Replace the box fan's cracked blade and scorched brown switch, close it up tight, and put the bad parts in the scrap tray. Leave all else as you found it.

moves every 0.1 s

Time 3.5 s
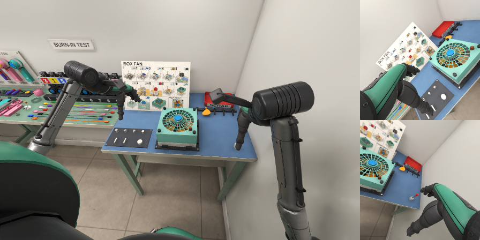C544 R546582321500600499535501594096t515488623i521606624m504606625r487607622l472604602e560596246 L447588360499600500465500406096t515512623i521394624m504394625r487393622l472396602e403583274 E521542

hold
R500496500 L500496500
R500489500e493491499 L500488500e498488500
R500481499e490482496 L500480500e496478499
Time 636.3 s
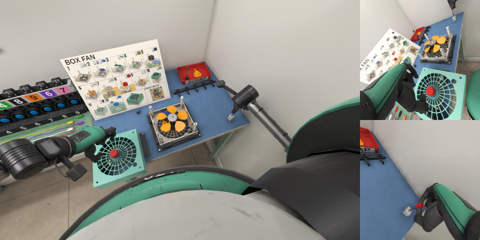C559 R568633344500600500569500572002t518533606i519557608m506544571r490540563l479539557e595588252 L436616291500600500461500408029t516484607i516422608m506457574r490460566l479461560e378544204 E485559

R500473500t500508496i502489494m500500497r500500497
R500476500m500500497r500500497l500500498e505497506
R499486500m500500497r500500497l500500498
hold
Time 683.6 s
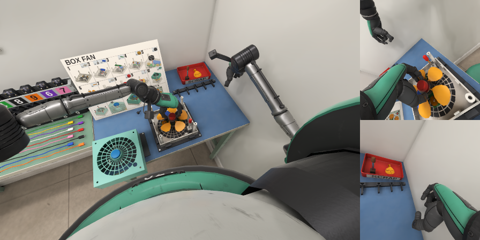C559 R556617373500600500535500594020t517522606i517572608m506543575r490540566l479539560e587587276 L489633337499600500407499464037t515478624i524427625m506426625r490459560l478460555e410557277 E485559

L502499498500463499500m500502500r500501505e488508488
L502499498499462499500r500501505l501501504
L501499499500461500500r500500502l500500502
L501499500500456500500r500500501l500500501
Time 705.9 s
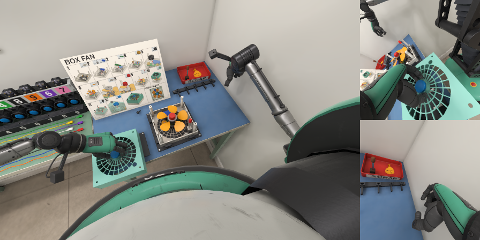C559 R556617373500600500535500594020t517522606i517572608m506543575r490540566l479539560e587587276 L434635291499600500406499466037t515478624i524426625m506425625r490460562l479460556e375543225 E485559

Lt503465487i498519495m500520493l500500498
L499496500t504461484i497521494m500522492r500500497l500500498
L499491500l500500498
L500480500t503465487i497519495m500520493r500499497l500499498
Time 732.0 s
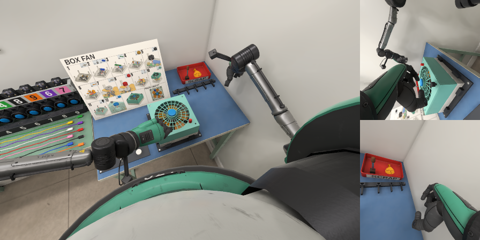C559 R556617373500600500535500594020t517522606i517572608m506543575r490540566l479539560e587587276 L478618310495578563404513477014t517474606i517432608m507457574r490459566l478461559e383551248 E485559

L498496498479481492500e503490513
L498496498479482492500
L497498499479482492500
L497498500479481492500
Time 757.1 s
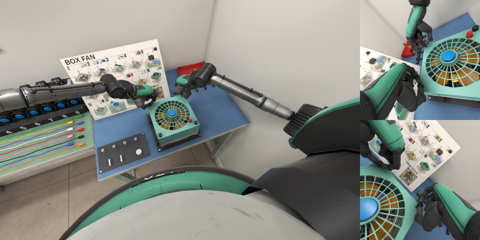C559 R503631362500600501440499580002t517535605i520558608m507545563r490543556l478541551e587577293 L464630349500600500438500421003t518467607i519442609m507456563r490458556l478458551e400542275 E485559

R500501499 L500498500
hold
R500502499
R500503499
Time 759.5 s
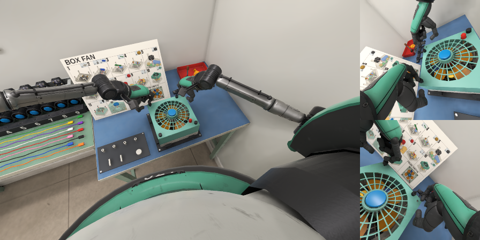C559 R507629357500600501441499580013t517527606i517567607m507543574r490540565l478539559e592576290 L460627345500600500438500421013t518473606i518433608m507457574r490460565l478461559e395540271 E485559

R500509500r500500501 L501509500
R500510500 L500510500
R500511500 L499512500
R499511500 L498515499i499498503
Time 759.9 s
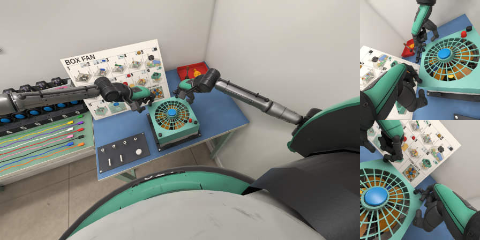C559 R506633358500600501440499580013t517527606i517567607m507543574r490540566l478539559e591577290 L461629346501600501438501421012t518473606i518436605m507457574r490460566l478461559e396542272 E485559

R499510501 L497517498
Ri500500501 L496516498i498496505
R500508500t501500501 Li498495506
Rt501499502 L497512499i498494507
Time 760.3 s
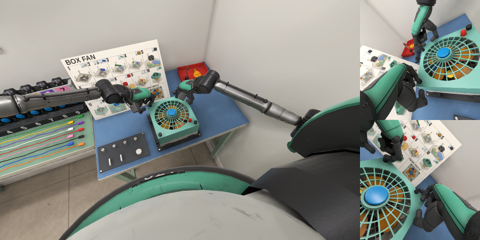C559 R506634358499600501440499580012t517528605i517566607m507543574r490540566l478539559e590577290 L461630346502600502438502421011t518473606i518436604m507457574r490460566l478461559e396543272 E485559

hold
Ri500500502 Li498493508
Li497492508
Rt501499502i500501502 Li497491508
Li497490508
R500506500 L497511499t499503500i496486508
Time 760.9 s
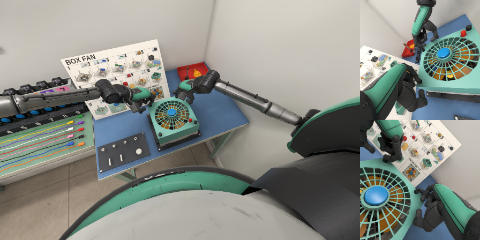C559 R506633359499600501441498580012t517528606i518566607m507543574r490540566l478539559e590577290 L461630346502600502438503421011t518473606i518436606m507457574r490460566l478461559e396543272 E485559

R500496500t501503500i500497500r500500499l500500499 L497499499t499509501i496478507e500493502
R499483500t501506498i501494498m500500497r500500497l501500497 L496485499t498512502i495471506e495485499
R498471502t500499500i500499500m499500501r500500501l501500500 L490473496i495472503
R498468500501499499500t500498501i500502501 L482467490i499494498
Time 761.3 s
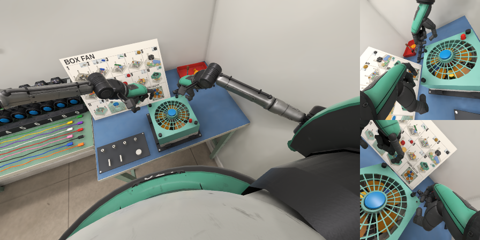C559 R506625357500600501440499580008t518530605i518563607m506543573r490540565l479539558e592575289 L458622343501600500438500421038t516485608i513407612m507457574r490460566l478461559e393538269 E485559

R498477499503498497500r500500502 L477475486i502510497
Rl500500501 L486490490i502513498
hold
L501501501
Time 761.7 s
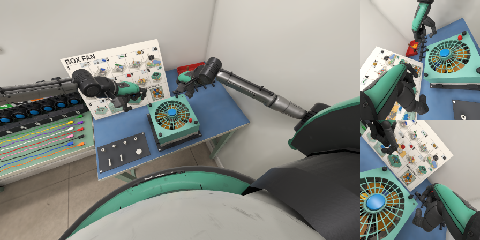C559 R506621358502600503439499579010t518529606i518565608m506543575r490540566l479539560e592574292 L453618340500600500438500421032t515485608i515420610m507457574r490460566l478461559e388535264 E485559

L500500501
R499499500503498497500 L491498495
R496498500507496493500 L478497487
R492498499511495489500 L465496479
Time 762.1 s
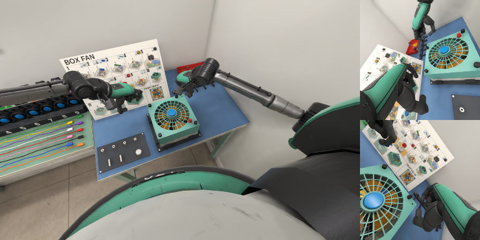C559 R505621358509599510436498577010t518529606i518565608m506543575r490540566l479539560e591574292 L447617337500600500438500421032t515485608i515420610m507457574r490460566l478461559e385534260 E485559

R490499500514493486500 L457495474
R490499501515492485500 L453494472
R492499502515492485500 L453494472e483492456
R492500501515492485500 L453494473
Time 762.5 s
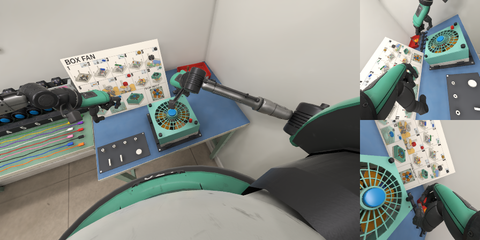C559 R502620360527590533427496568010t518529606i518565608m506543575r490540566l479539560e586576294 L428614325500600500439501421032t515485608i515420610m507457574r490460566l478461559e377532242 E485559

R492500501515492485500 L453494473
R492500501515492484500 L452494472
R493500501515492484500 L452494472
R493501501514493486500 L452495472
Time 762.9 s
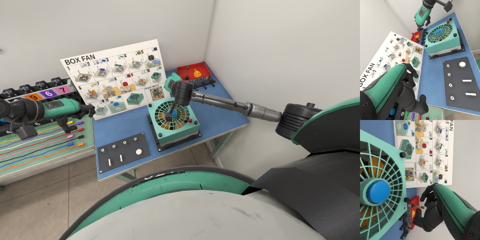C559 R499619361540572556419500558010t518529606i518565608m506543575r490540566l479539560e582578295 L407612312501600500439501421032t515485608i515420610m507457574r490460566l478461559e374531222 E485559

R495502501512494489500 L453495473
R497506501507496493500 L460495477
R499512501503498497500 L470496482
R499511501 L482498490
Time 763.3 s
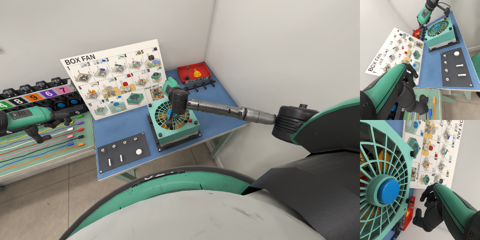C559 R498623362543563565416502554010t518529606i518565608m506543575r490540566l479539560e579579295 L392610303501600500439501421032t515485608i515420610m507457574r490460566l478461559e375530210 E485559

R500505501
L499500500
hold
hold
R500500500
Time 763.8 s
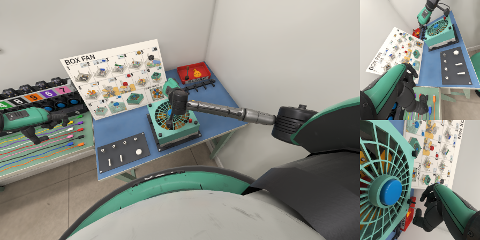C559 R498623362543563565416502554010t518529606i518565608m506543575r490540566l479539560e579580295 L391610302500600500438500421032t515485608i515420610m507457574r490460566l478461559e375530209 E485559

R500502500500501501500
R500505501
R500506501499500502500
R500506500
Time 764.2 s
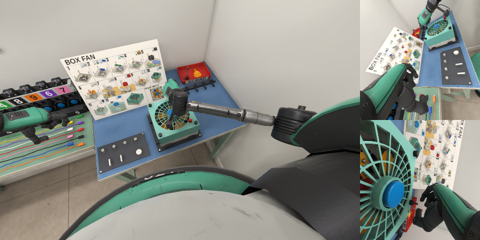C559 R498625362542565564416500555010t518529606i518565608m506543575r490540566l479539560e579580294 L391610302500600500438500421032t515485608i515420610m507457574r490460566l478461559e375530209 E485559

R500505500
R500505500
R500506500
R500506500e499500502
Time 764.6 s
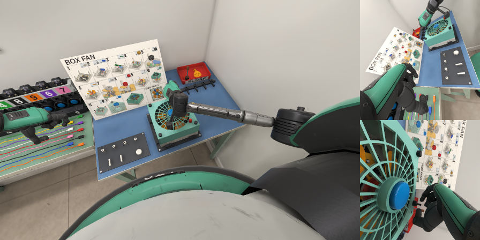C559 R497628362542565564416500555010t518529606i518565608m506543575r490540566l479539560e578581294 L391610302500600500438500421032t515485608i515420610m507457574r490460566l478461559e375530209 E485559

R500505500
R500505500
R500505500
R500505500
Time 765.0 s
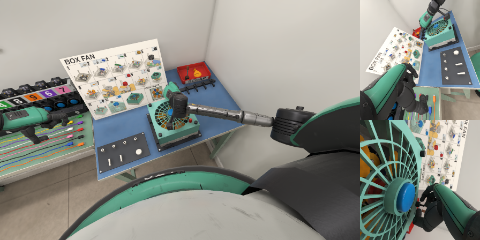C559 R497630362542565564416500555010t518529606i518565608m506543575r490540566l479539560e578581294 L391610302500600500438500421032t515485608i515420610m507457574r490460566l478461559e375530209 E485559

R500504500
hold
R500502500
R500502500
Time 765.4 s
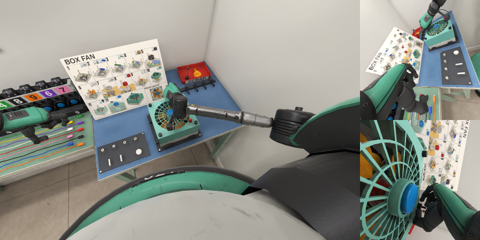C559 R497631362542565564416500555010t517529606i518565608m506543575r490540566l479539560e578581294 L391610302500600500438500421032t515485608i515420610m507457574r490460566l478461559e375530209 E485559

hold
R500499500t500499500
hold
hold
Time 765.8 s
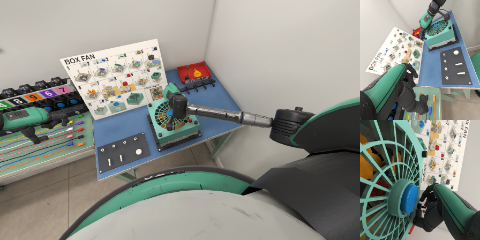C559 R497631362542565564416500555011t517528606i518565608m506543575r490540566l479539560e578581294 L391610302500600500438500421032t515485608i515420610m507457574r490460566l478461559e375530209 E485559

hold
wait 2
R501501500t500504500i500496500
R502501499t500505500i500495500
Ri500495500
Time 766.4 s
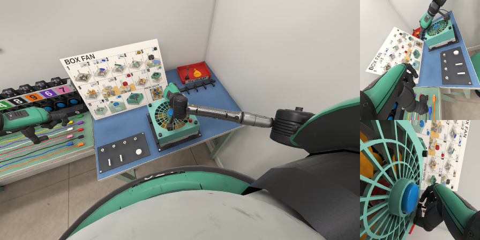C559 R498631362542565564416500555007t517531606i518562608m506543575r490540566l479539560e578581294 L391610302500600500438500421032t515485608i515420610m507457574r490460566l478461559e375530209 E485559

Ri501495500
Rt501502500i501495500
Rt501502500i500499499
Rt501500499i500497498m500501500
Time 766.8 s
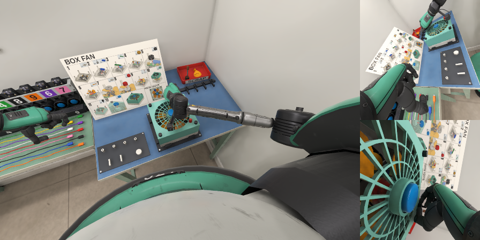C559 R498631362542565564416500555003t517533606i518559609m506543575r490540566l479539560e578581294 L391610302500600500438500421032t515485608i515420610m507457574r490460566l478461559e375530209 E485559

Rt501506496i501491495m500500498r500500498l500500498
Rt502512494i503486492m501500497r500500497
Rm500500497l501500497
Rt502512494i503486491m500500497r500500497
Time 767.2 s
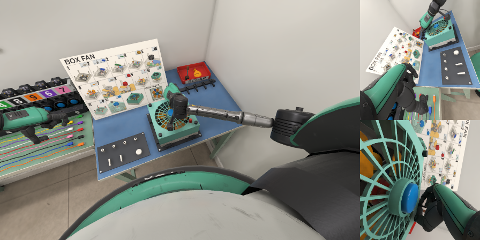C559 R498631362542565564416500555002t517534605i518559608m506543572r490540564l479539557e578581294 L391610302500600500438500421032t515485608i515420610m507457574r490460566l478461559e375530208 E485559

Rm500500497r500500497l501501497
R501498499i503485491m500500497r500500497
R500495499m500500497r500500497l500500498
R500491500m500500497r500500497l500500498
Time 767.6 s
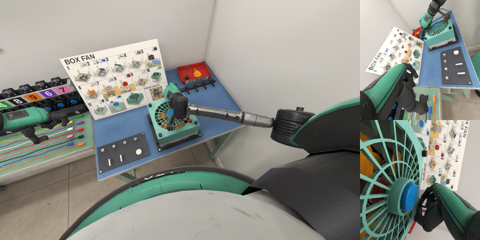C559 R498630362542565564416500555002t518534606i518558608m506543568r491540560l479540554e578581294 L391610302500600500438500421032t515485608i515420610m507457574r490460566l478461559e375530208 E485559

R500488500t501509495i502489493m500500497l500500498
R500486500t500504498i501494496m500500497r499501498l500501498
R500486500
R500491500m500501498r500501499l500501499
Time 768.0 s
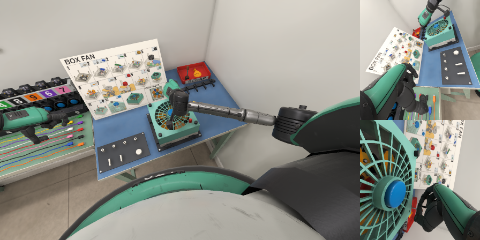C559 R498625362542565564416500555002t518534606i518558608m506543564r490541557l479540552e579580295 L391610302500600500438500421032t515485608i515420610m507457574r490460566l478461559e375530209 E485559

Rr500501499l500501499
R500499500
hold
Rm500501500r500501499
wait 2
R492498503496498503500
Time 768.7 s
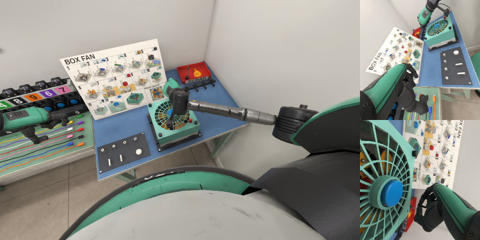C559 R498624362542565564416500555003t518534606i518558608m506545563r490542556l478541551e579580295 L391610302500600500438500421032t515485608i515420610m507457574r490460566l478461559e375530209 E485559

R484496506491496506500
R477494508487495508500t500505497i502493496r499501500
R471494506484494509500t500504497
R464493499483494510500t500505497
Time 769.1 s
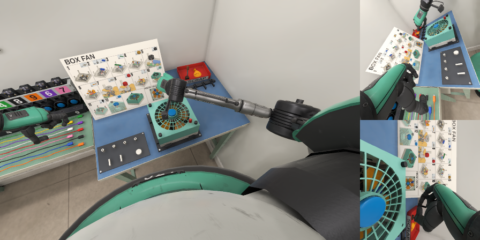C559 R488623364531579553413501549003t517534606i519558608m506545563r490543556l478541551e575578299 L391610302500600500438500421032t515485608i515420610m507457574r490460566l478461559e375530209 E485559

R459495490483495510500t500506497i501491495
R457497484482495509500t500505497i500492495
R457498481482494508500t501506497i501491495
R457498481482494509500t500505498i501492496e472497508
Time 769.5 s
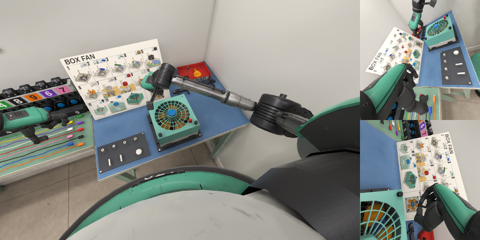C559 R470622357516593532409501541003t517534606i518558608m506545563r489543556l478541551e563577303 L391610302500600500438500421032t515485608i515420610m507457574r490460566l478461559e375530209 E485559

R457499481482495509500t501506497i502491495e471497506
R459500479482495509500t500508496i502490494e471499503
R460502477482496508500t501510495i503488493
R463505474482496508500t501509495i502489493
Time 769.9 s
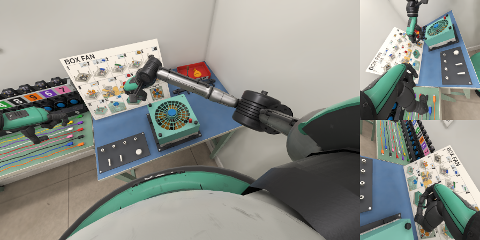C559 R451622347503600507406501534003t517534606i520558608m506545563r489543556l478541551e550576304 L391610302500600500438500421032t515485608i515420610m507457574r490460566l478461559e375530208 E485559

R466507471481496507500t500504497i499494496m500500499l500501500
R469510470481497507500t501506496i499492495
R471512472482497507500t500504497i501493496
R477514478485498505500t500504498
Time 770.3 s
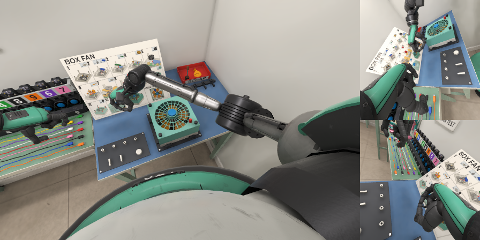C559 R437626333494597479404500529003t517534606i519558608m506545562r489543556l478542551e539578301 L391610302500600500438500421032t515485608i515420610m507457574r490460566l478461559e375530209 E485559

R484516485490499504500
R491518491495499502500
R495520495
R497521497e495499498
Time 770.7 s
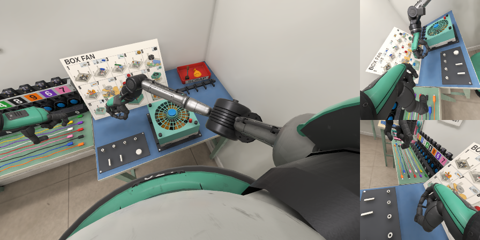C559 R432634328492595469404500527003t517534606i518558608m506545562r489543556l478542551e532578298 L391610302500600500438500421032t515485608i515420610m507457574r490460566l478461559e375530209 E485559

R499522499e497497502
R500521500e497496502
R500521500e495496501
R500521501500501501500e493496500
